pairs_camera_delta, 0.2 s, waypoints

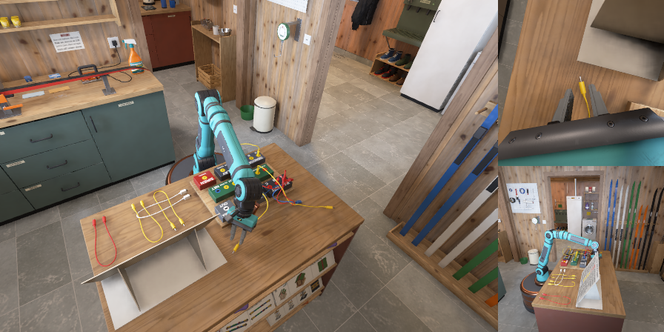R -47 286 1040, -21 90 39, -89 -34 32, 30. Base. Camera 979, 4 -74 -67

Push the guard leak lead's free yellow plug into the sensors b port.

position x=+0 y=+13 z=+13 rotation rx=+0.0 ry=+0.3 rz=+0.4 | base forward=+0 left=+0 turn_left=+0.0
